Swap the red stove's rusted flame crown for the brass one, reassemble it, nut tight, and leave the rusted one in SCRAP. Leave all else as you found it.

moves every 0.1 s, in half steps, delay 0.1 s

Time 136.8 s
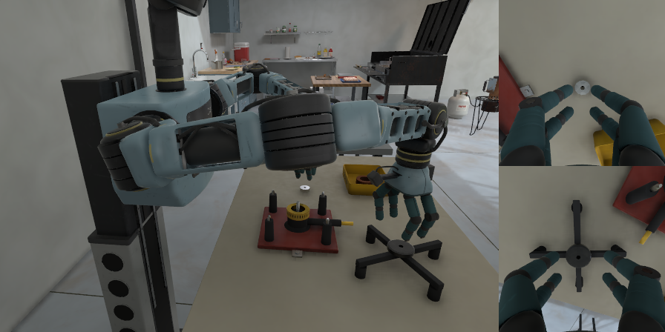C521 R578587394499600500472499596061t518461630i519539631m481539631r481461631e514524351 L544596485500600500545500589024t518520631i519480631m481480631r481520631e505530550

hold
hold
hold
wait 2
R498516500t500505500i500495500m500495500r500505500
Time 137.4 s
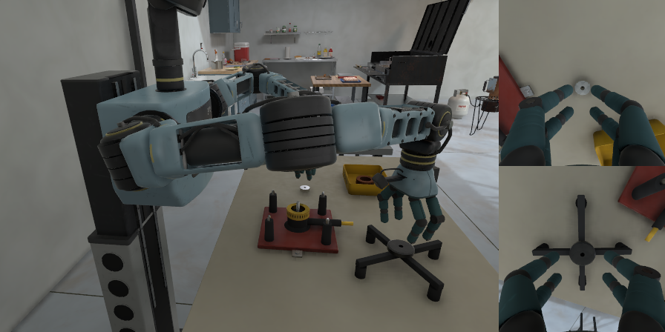C521 R579587393500600500472500596061t518461630i519539631m481539631r481461631e515525352 L544596485500600500545500589024t518520631i519480631m481480631r481520631e505530550

R498536500t500505500
R498554500t500501500i500499500m500499500r500501500
R498558500t500505500i500492499m500491499r500509499
R498550498t500501500i500499500m500499500r500501500
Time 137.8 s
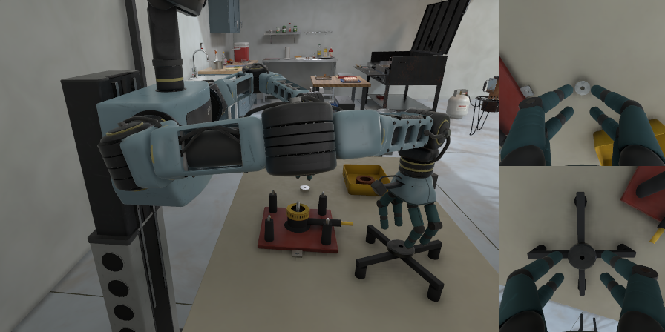C521 R579592393500600500472500596054t518465630i519535631m481536631r481464631e515527352 L544596485500600500545500589024t518520631i519480631m481480631r481520631e505530550

R496538499t500508500i500488499m500488499r500512499
R496522499t500499501i500501501m500501501r500499501
hold
Rr500495501
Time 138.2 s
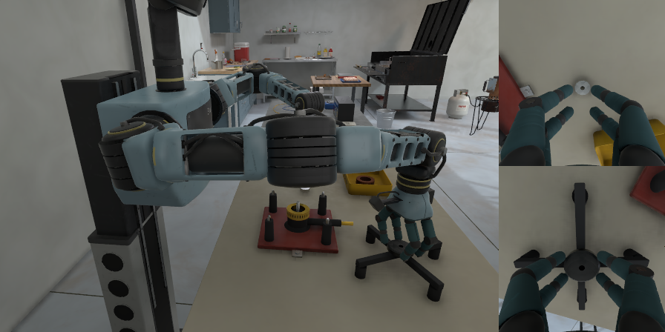C521 R579600393500600500472500596043t518470631i519529630m481529631r481471630e516531352 L544596485500600500545500589024t518520631i519480631m481480631r481520631e505530550

Ri500503500r500497500
hold
Rt500505500i500495500m500495500r500505500
R498498498500498500500i500495500r500505500
Rt500505500i500495500m500494500r500505500
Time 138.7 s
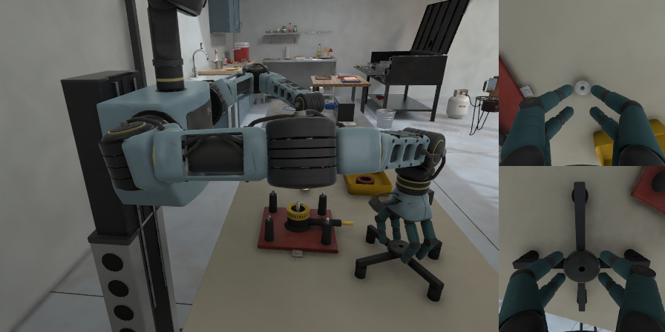C521 R579600393500600500472500596049t518467631i519533631m481532631r481467631e516531352 L544596485500600500545500589024t518520631i519480631m481480631r481520631e505530550

Rt500506500i500495500m500494500r500505500
Rt500506500i500495500m500494500r500505500
Rt500501500i500499500m500498500r500502500
Rt500506498i500490498m500489497r500510498
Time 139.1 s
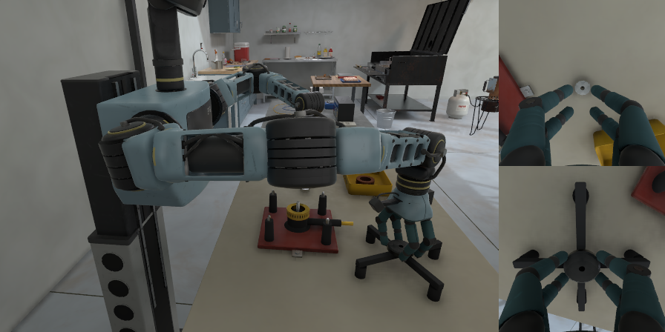C521 R579600393500600500471500596038t518473632i519528631m481527632r481472632e516531352 L544596485500600500545500589024t518520631i519480631m481480631r481520631e505530550

Rt500512496i500481494m500480493r500519494
R498498498t500516495i500476492m500475491r500524492
R498492498
R496484501r500523492
R492464503e496480501
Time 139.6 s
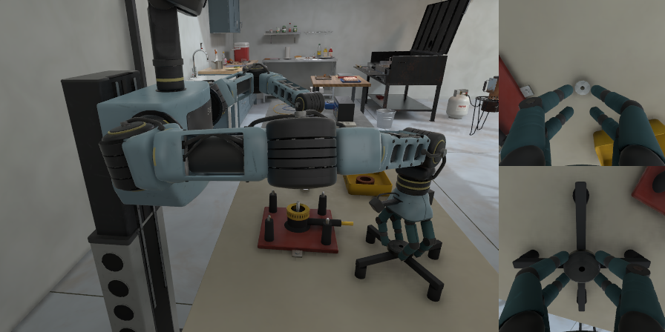C521 R579600393500600500471500596035t519475631i519526631m481525631r481474631e516531352 L544596485500600500545500589024t518520631i519480631m481480631r481520631e505530550

R483446509e493470497
R462434526e489460492
R436436545e484456486
R413444563e484460486
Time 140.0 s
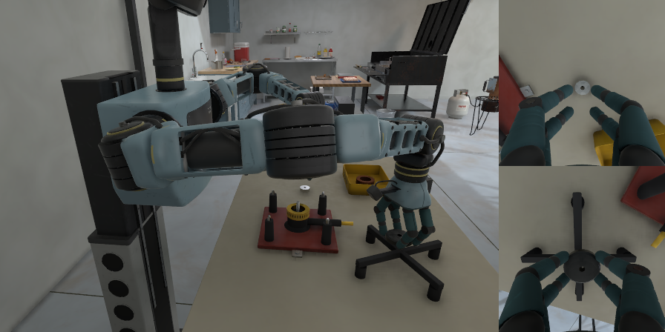C521 R577593395500600500471500596035t519475631i519526631m481525631r481474631e515526351 L544596485500600500545500589024t518520631i519480631m481480631r481520631e505530550

R400452571e484462490
R395464576e488466498
R393474578e491468506
R391482580e496472515
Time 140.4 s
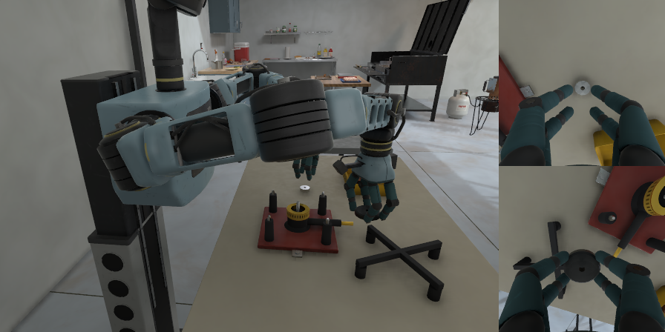C521 R562584406501600499471501596035t519475631i519526631m481525631r481474631e512519349 L544596485500600500545500589024t518520631i519480631m481480631r481520631e505530550

R391486580e499476520
R391490578e502478528
R393494576e503480534
R409504565502500502500e505486534
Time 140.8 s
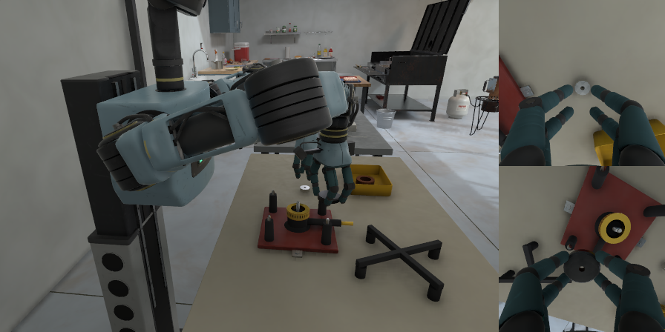C521 R543581420501600499471501596035t519475631i519526631m481525631r481474631e511514352 L544596485500600500545500589024t518520631i519480631m481480631r481520631e505530550

R429516550
R456530529
R478538512
R490530504
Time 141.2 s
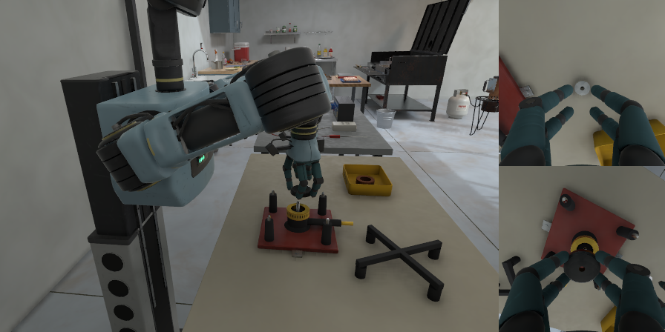C521 R531584430500600500471501596035t519475631i519526631m481525631r481474631e512512357 L544596485500600500545500589024t518520631i519480631m481480631r481520631e505530550

hold
hold
hold
R498502498 L496518501
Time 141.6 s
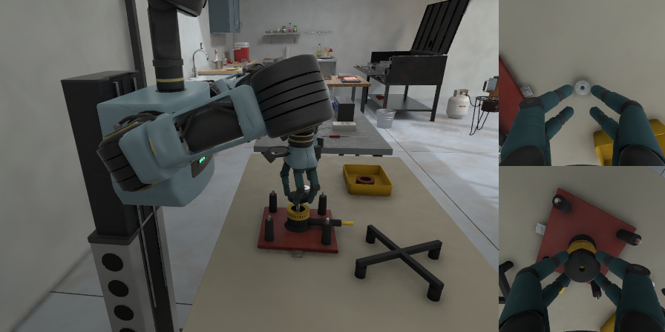C521 R530588431500600500471500596035t519475631i519526631m481525631r481474631e513514358 L544596485500600500545500589024t518520631i519480631m481480631r481520631e505530550

R498508498 L496536501
R498512498 L498554500
R498514498 L498560500
R498512498 L498552500
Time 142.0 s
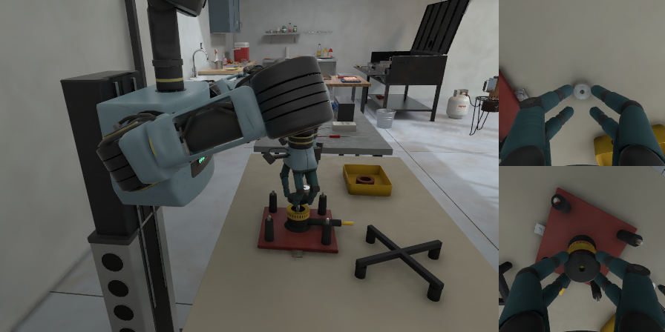C521 R530589431500600500471500596035t519475631i519526631m481525631r481474631e514515358 L544602485500600500545500589024t518520631i519480631m481480631r481520631e506532550

R498510498 L496538499
L496522499
hold
hold
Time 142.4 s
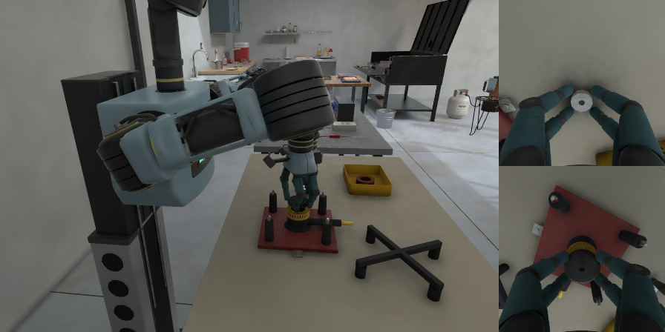C521 R530591431500600500471500596035t519475631i519526631m481525631r481474631e514516358 L544609485500600500545500589024t518520631i519480631m481480631r481520631e507534549

R498500498
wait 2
R498498498 Lt501500500
R498504498
R498512498
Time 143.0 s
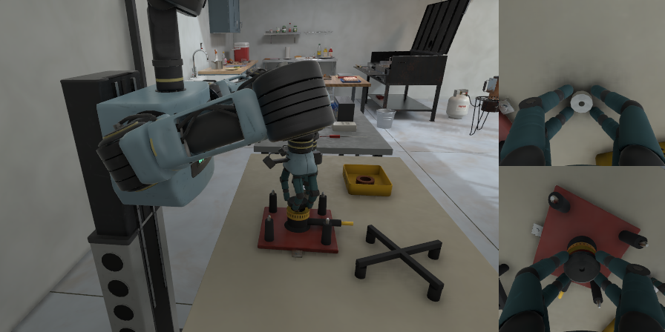C521 R530591431500600500471500596035t519475631i519526631m481525631r481474631e514516358 L544609485500600500545500589024t518520631i519480631m481480631r481520631e507534549

R498518498
R498518498
Lr500501501
R498504498
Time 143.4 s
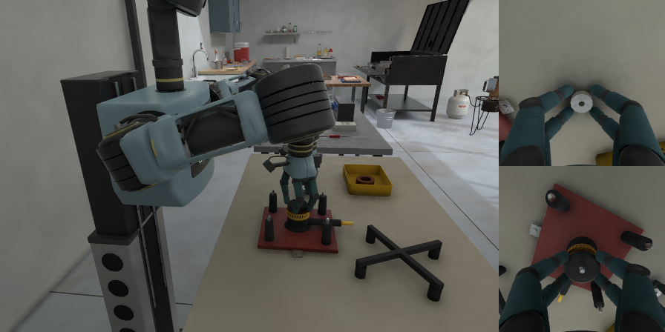C521 R530594431500600500471500596035t519475631i519526631m481525631r481474631e515517359 L544609485500600500545500589024t519520631i519480631m481480631r481520631e507534549

Lm500500501
Lt499500500
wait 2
R498500498t500507498i500488497m500488497r500512497 L500502498t500495500i500505500m500506500r500495500e505492495
Rt500499500i500499500m500499500r500499500e498494502 L500504498
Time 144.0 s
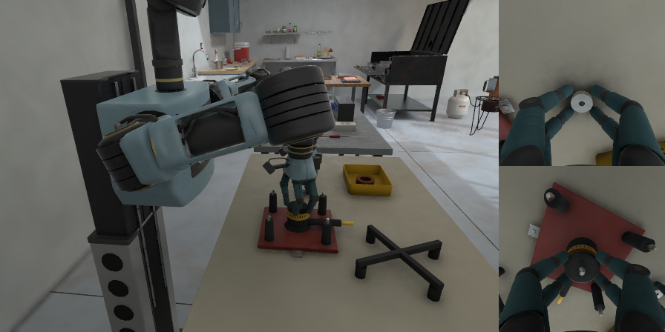C521 R530595430500600500471500596035t519475631i519526631m481525631r481474631e515517359 L544609485500600500545500589024t518520631i519480631m481480631r481520631e507534549

Rt500498500i500502500m500502500r500498500 Lt500495500i500505500r500494500
R498498498t500496500i500504500m500504500r500496500 Lt500495500i500505500m500506500r500494500
R498494498t500490500i500510500m500511500r500490500 Li500505500r500494500
R498486498t500488500i500511500m500513499r500488500 Lt500497499i500505498m500507498r500493498
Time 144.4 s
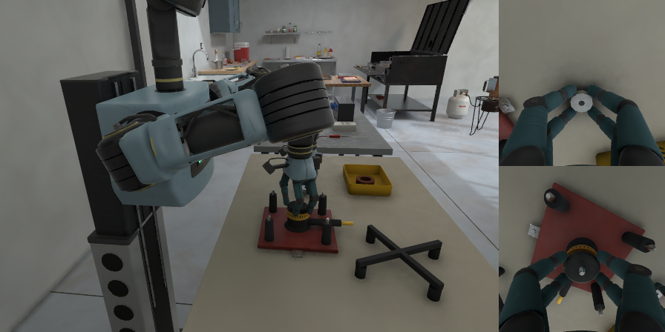C521 R529595431500600500471500596040t519472631i519529631m481528631r481471631e515517359 L544609485501600500545500589012t518514631i519485631m481485632r481516631e507533549

R500466498t500492500i500508500m500508500r500492500 Lt500493497i500511495m500513494r500488495
R502448498t500497500i500503500r500497500 Lt500489494i500517491m500520490r500483491
R513436490 L498496500i500516492r500483492
R526436475 L498486498t500491496m500515493r500485493
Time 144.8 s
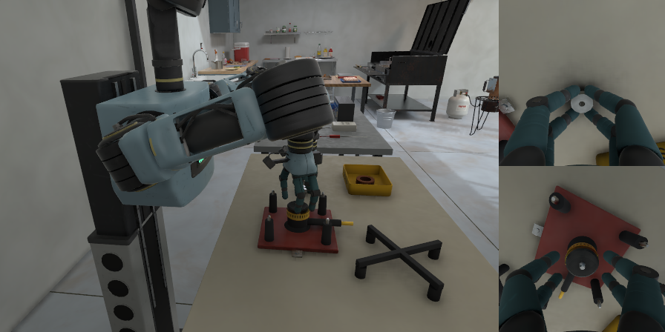C521 R530590430500600500471500596060t519462631i519538631m481539631r481462631e514515358 L544610485500600500545500589004t519510630i519490629m481490630r481510630e508533549

R554454455 L497464492
R577478437e491504469 L496442486
R591498427 L491420467
R597504422 L485410446
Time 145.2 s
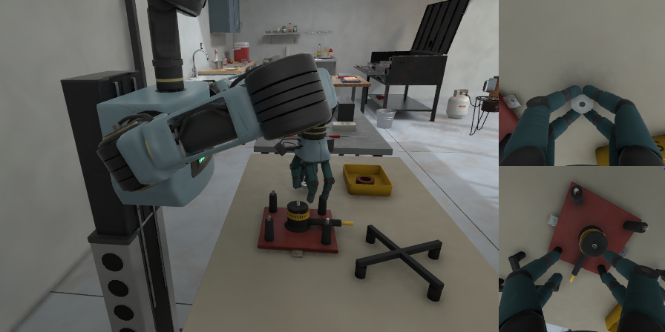C521 R538581424500600500471499596060t519462631i519538631m481539631r481462631e511514353 L544605484500600500545500589002t519509629i519491629m481491629r481510629e507532549

R599508421 L478406425
R599512421 L473410407
R599518421e507524495 L469426394
R595522424 L467444382
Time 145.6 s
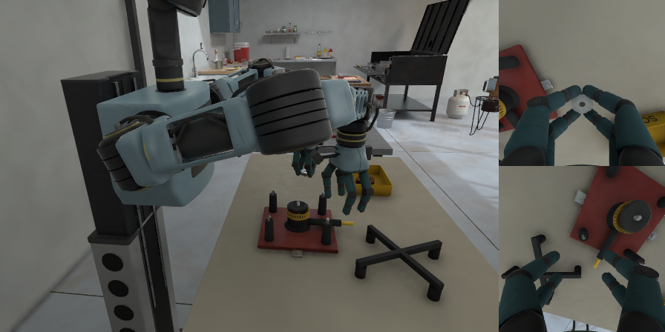C521 R555583411499600501471499596060t519462631i519538631m481539631r481462631e511518349 L541590474501600500545500589001t519509629i519491629m481491629r481510629e512525544

R593528426 L465464374
R588530431 L463478370
R572528442 L463488368e554466380
R554522455 L463492372
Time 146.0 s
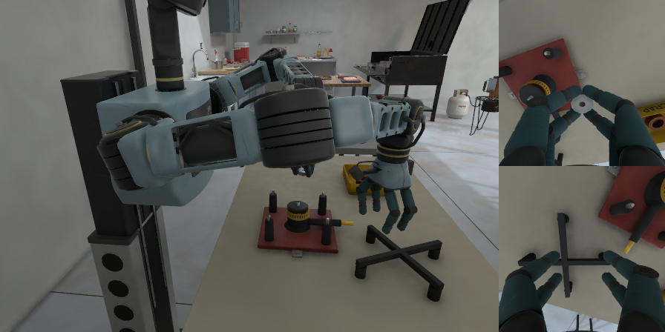C521 R572587399499600501471499596060t519462631i519538631m481539631r481462631e514523350 L536582453500600501545499589001t519509629i519491629m481491629r481510629e523516527

R528512475 L468502390
R512506488 L472512415
L482528448
L490538475
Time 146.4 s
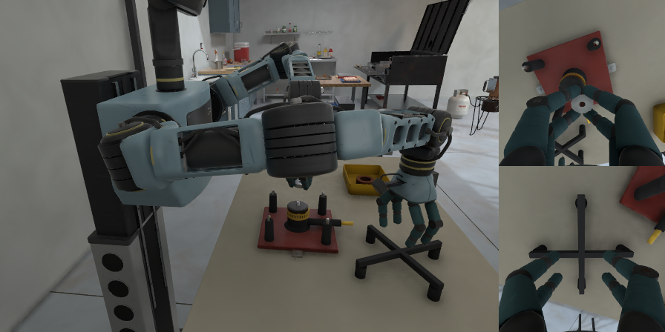C521 R579590393499600501471499596060t519462631i519538631m481539631r481462631e515526351 L530582433500600501545499589001t519509629i519491629m481491629r481510629e530513508

L497532492
hold
hold
R496498501
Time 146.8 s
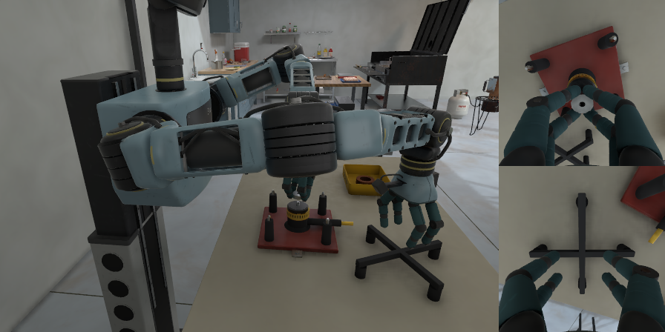C521 R579590393500600500471500596060t519462631i519538631m481539631r481462631e515526351 L530587430500600500545500589001t519509629i519491629m481491629r481510629e531514505

hold
hold
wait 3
R499498504 L498500502
hold
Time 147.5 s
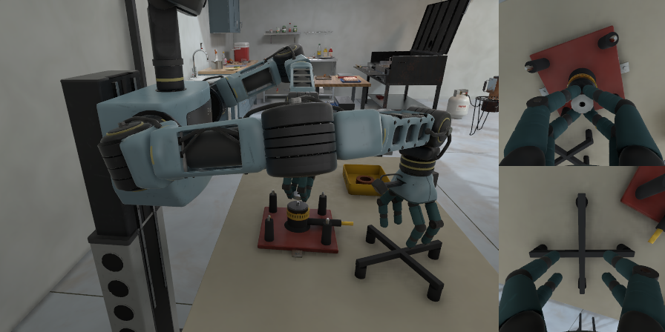C521 R579590393500600500471500596060t519462631i519538631m481539631r481462631e515526351 L530587430500600500545500589001t519509629i519491629m481491629r481510629e531515505

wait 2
L498498500
hold
Rt500506500i500494500m500494500r500506500
Rt500512500i500488500m500488500r500512500 L498504500500498500500
